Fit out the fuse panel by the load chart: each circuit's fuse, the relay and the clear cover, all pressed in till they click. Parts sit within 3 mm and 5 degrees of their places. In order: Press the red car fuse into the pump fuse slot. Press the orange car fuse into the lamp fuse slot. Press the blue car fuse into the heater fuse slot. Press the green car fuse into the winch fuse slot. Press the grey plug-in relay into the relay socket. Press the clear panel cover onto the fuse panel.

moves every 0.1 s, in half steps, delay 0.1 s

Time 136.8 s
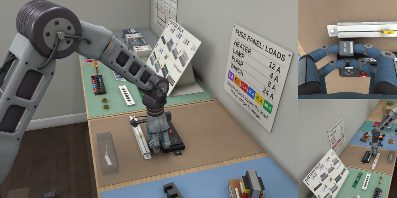C531 R505668439507600502473500596023t518479632i518518631m482511628r482489628e444544391

R509492504499500504500t500503499
R511490504499500504500i500496499m500502501r500498501
R513490504499500504500t500502499
R515490505499500506500
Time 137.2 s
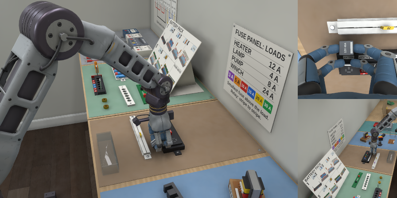C531 R507666439505600501473500596024t518479632i518519631m482514629r482486629e446545391

R515492505499500506500r500499500
R516494503499500506500i500496498m500501500
R512496502
R508498501
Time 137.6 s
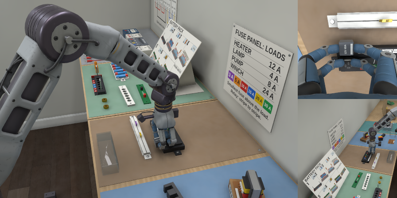C531 R510665440501600500473500596024t518478632i518519632m482515630r482485630e448547392

R502494500
R496486499
R494484499i500497499
hold
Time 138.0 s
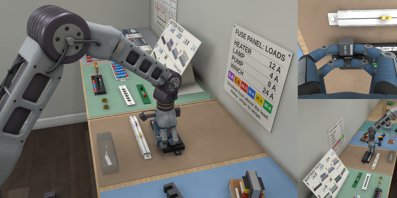C531 R510663440500600500473500596024t518478632i518519631m482515630r482485630e448547391

hold
Ri500496498
R504496503498490502500
R507492505498476502500
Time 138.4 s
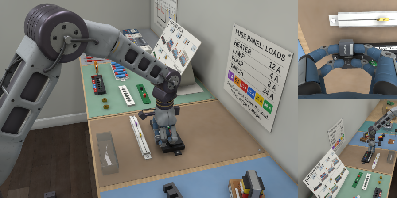C531 R510662440500600500473500596024t518478632i518519631m482515630r482485630e448546391

R512490512498452502500m500499500
R515490517500428502500r500501500
R519492522498410502500t500503499
R519492520498400502500
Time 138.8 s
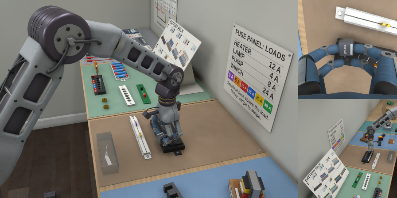C531 R512661442499600499444500583024t518478632i518519631m482515630r482485630e449548393

R519496520496396501500
R517498517496396501500r500499500
R514502515494402499500m500501500
R512504510496412499500
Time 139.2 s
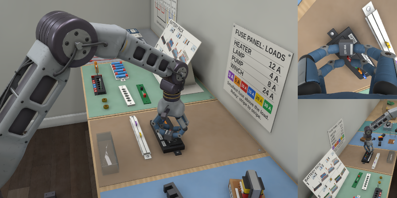C531 R516660446499600496403500525024t518478632i518519631m482514630r482485630e452552396

R509504506496434499500
R506504503498458500500
R502502502500478500500
hold
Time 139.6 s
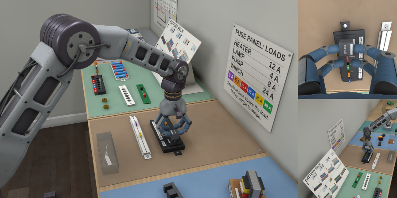C531 R518660448502600494403500476024t518478632i518519631m482515630r482485630e453553398

hold
hold
R500502500
R500502500498502500500
R500506500
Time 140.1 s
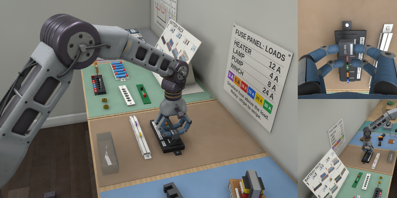C531 R518661448502600494404500473024t518478632i518519631m482515630r482485630e453553398

R500506502
R500508500
R500508500
R500510500
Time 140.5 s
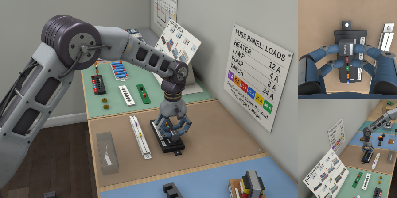C531 R518662448502600493404500474024t518478632i518518631m482515630r482485630e453554398

R500510500t500503498m500499500r500501500
Rt500504498i500496499m500498499r500502499
Rt500505498i500494499m500497499r500503499
R500506500i500493498m500496498r500503498
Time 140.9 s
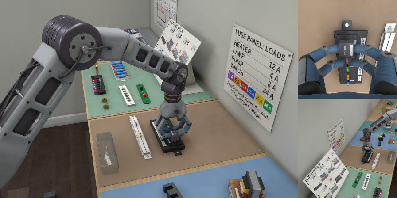C531 R518663448502600493404500474023t518479631i518518630m482515630r482485630e453554399

Rr500503499
Ri500494499m500499500r500501500
R498502500t500504499m500501501r500499501
Rt500502500i500496500
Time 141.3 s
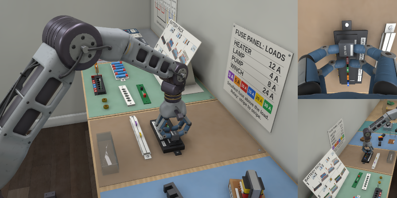C531 R518663448502600493404500474023t518479631i518518630m482511628r482488628e453555399

R500502500t500501500i500498500m500500499r500499500
Rt500499500i500500499r500500499
Rm500500499
Rt500499499i500501499m500501500r500499499
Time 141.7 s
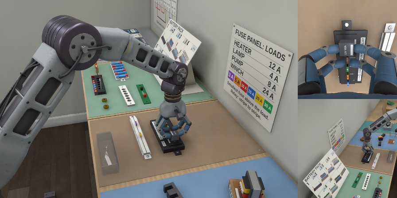C531 R518663448502600493404500474025t518478631i518519631m482512628r482487629e453554399

Rt500499499i500501500m500502500r500498500
Rt500497499i500503500m500504500r500496500
Rt500495500i500505500m500508501r500493501
Rt500497501m500509502r500492502
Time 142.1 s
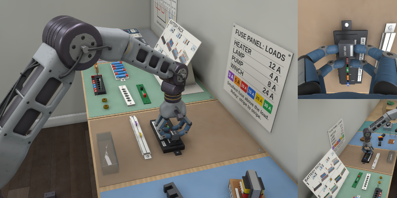C531 R518663448502600493404500474029t518476630i518521630m482514628r482485628e453555399

Rt500500501i500502500r500493502
Rt500503500m500505501
Rm500503501
R500498500
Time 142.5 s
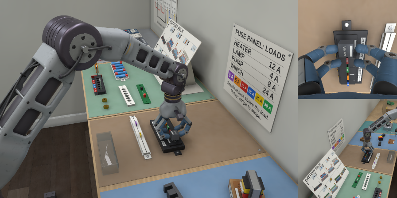C531 R518663448502600493404500474033t518475631i518524630m482522630r482478630e453555399

R500492500502500500500
R500486498504500501500
R500480498506500501500
R500480500508500501500
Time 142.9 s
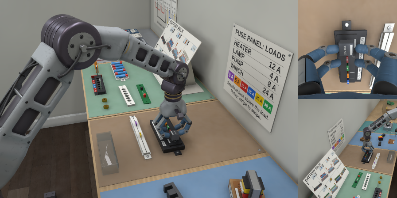C531 R518661448501600495404500474032t518476630i518524630m482523630r482477630e453554398

R500482500508500501500
R500486500506500503500
R500490500
hold
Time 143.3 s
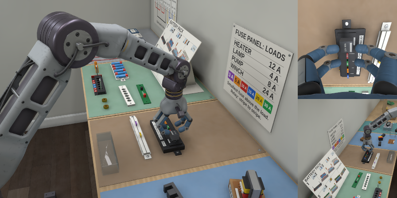C531 R518658448500600500404500474032t518476630i518524630m482523630r482477630e452552395

hold
Rt500502500i500499500m500498500r500501500
Rt500506500i500495500m500495500r500505500
Rt500509500i500492500m500492500r500508500
Rt500509500i500490500m500495500r500505500
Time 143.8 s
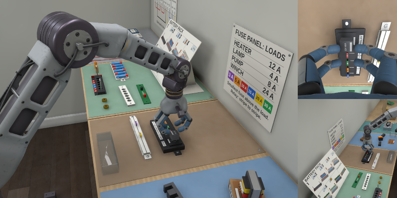C531 R518657448500600500404500474026t518480630i518522630m482521630r482479630e452551395

Rt500502500i500496500m500495500r500505500
Rt500500501i500495500m500495500r500504500
Rt500501500
hold
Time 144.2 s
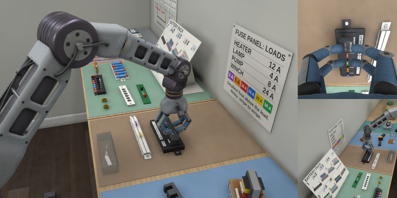C531 R518658448500600500404500474014t518485631i518515630m482514631r482486630e452551395

Rt500501499i500498499m500498499r500502499
Rt500503498i500494497m500494497r500506497
Rt500499500i500500501m500499500r500500501
R500502500t500502499i500497499m500497499r500503499
R500504500t500500501i500503502m500503502r500498502
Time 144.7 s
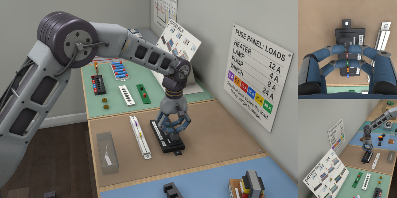C531 R518658448500600500404500474006t518488629i518510629m482510629r482490629e452551395

R500508500i500502501
R500510500r500498501
R500514500
R500520500
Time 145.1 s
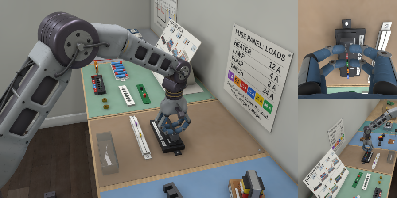C531 R518658448500600500404500474007t518488630i518512630m482512631r482488630e452552395

R500526500
R500528500t500499502i500501502
R498532500i500502504
R498534500t500497505i500504505
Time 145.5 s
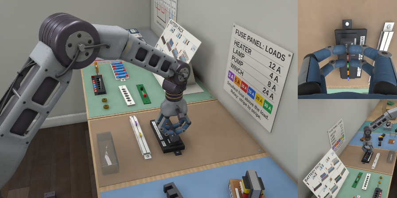C531 R518660448501600499404500474005t518490627i518510627m482512631r482488631e453553396

R498532500t500496506i500505507
Rt500495507i500506507
Rt500494507i500507508
Rt500493508i500508508
Rt500492508i500509509
R498522500t500491508
R498518500t500490508i500510509
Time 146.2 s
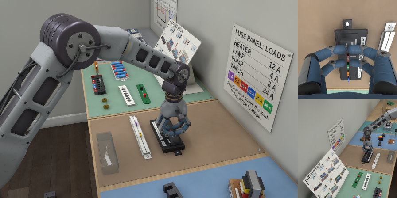C531 R518661448501600499404501474002t518491628i518509628m482512631r482488631e453553396

R498510500t500490508i500511509
R498498500t500489508i500513509
R494486497t500490507
R487476494t500492505i500511505m500501500r500499500
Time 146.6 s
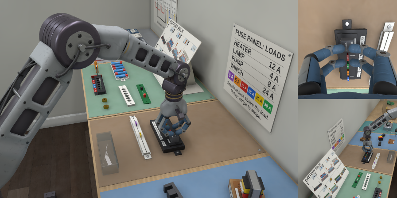C531 R518660448500600499404500474010t518486632i518512632m482512631r482488631e453552396

R464466485t500493500i500511501m500505500r500495500
R441460475t500498495i500503495m500508500r500492500
R415460463t500497495i500502494m500511500r500489500
R400466456t500495497i500503495m500512500r500488500
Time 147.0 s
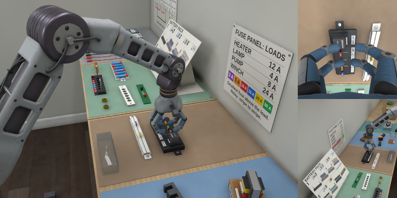C531 R511654445500600500404500474031t518477635i518524636m482516631r482484630e447546392

R391472452t500492499i500508498m500512500r500488500
R389480452t500490502i500510502m500512503r500488503
R389486452t500489507i500512508m500512508r500488508
R389494450t500489511i500512512m500512512r500488512
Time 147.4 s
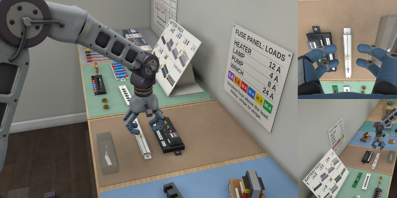C531 R489648436500600500404500474044t518470632i518530631m482530631r482470631e430534381

R393500453t500491512i500511513m500511513r500489513
R400502456
R425502466i500502504m500502504r500498504
R449502477
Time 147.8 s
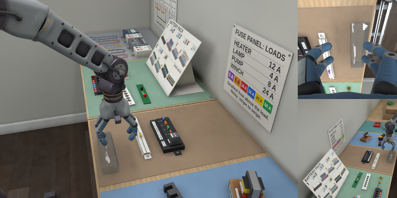C531 R467647426501600500404501474071t519457645i518544646m482544646r482456645e415527371

R475502490
Rt500499500
Rt500499500
hold
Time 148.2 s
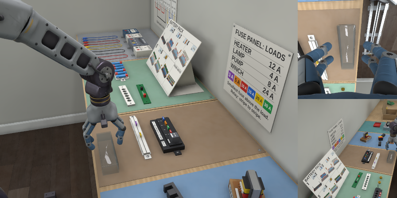C531 R460647423500600500404500474071t519457647i518544647m482544646r482456646e411526367

hold
R499512508
R497528518
R495550528
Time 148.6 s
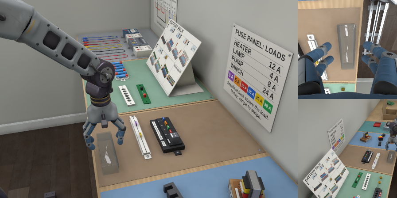C531 R460649424500600500404500474072t519456647i518544647m482544646r482456646e412526368

R492562533
R493568529
R495562519t500502498i500498498m500498498r500502498
R499548508t500505493i500495493m500495493r500505493
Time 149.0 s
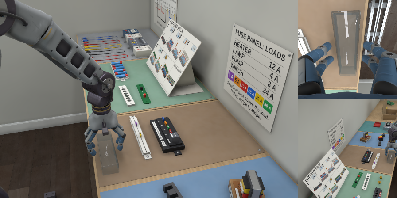C531 R459661430500600499404500474072t519456647i518544647m482544646r482456646e418529377

R500530502r500505493
R500514500t500504493i500496493m500496493r500504493
R500506500t500503494i500496493m500496493r500504493
Rt500503496i500495493m500495493r500505493
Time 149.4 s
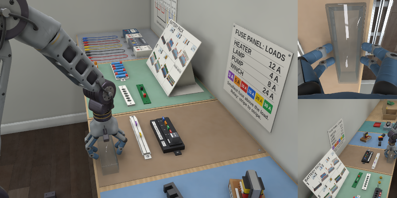C531 R459667430500600500404500474060t518462639i518538639m482538639r482463638e421531382

R500502500t500502497i500495493m500495493r500505493
R500504500t500502498i500495496m500498498r500500501
R500504500t500502499i500499500r500502500
Rt500502503i500496500m500495500r500507499
